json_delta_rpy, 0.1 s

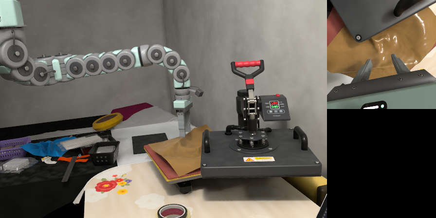R 756 16 942, 0 0 -100, -55 -84 0, 60. Base. Camera 422 -1310 1382, 18 95 -24, 98 -20 -8

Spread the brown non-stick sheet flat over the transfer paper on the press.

{}
